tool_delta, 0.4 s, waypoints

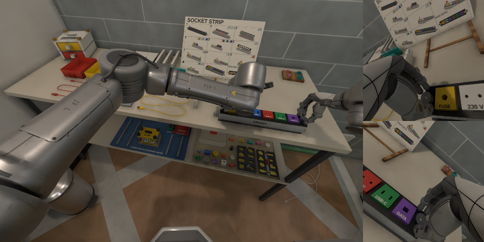R 493 453 418, 1 100 0, 15 0 99, 28, tips 15 28 134, 25 73 136, 7 73 135, -11 43 71. L 183 454 489, 0 100 0, 26 0 -97, 28, tips 15 -28 134, 25 -72 135, 7 -72 136, -11 -43 70. Base. Camera 1371, 0 75 66, 100 0 0

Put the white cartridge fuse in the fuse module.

R500500500t500500501i500500500m500500500r500500500 L501500458500500500499t500500500i500500500m500500500r500500501 B500500500
